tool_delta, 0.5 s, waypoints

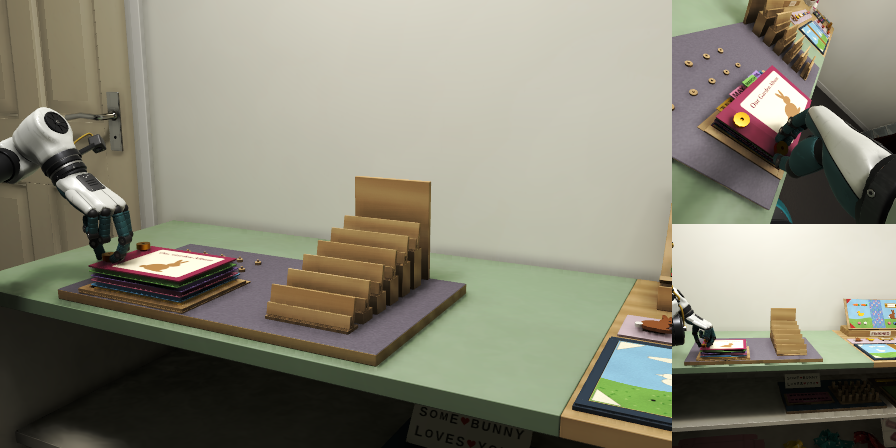R -385 321 1199, 0 100 1, 90 1 -43, 17, tips 13 31 124, 24 62 126, 6 64 125, -10 42 59, -21 40 53. Base. Camera 400, 0 23 97, 100 1 0

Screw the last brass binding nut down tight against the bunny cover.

R500502500499499521485t502506499i499498499m500498499r500500499l501500500 B500500500
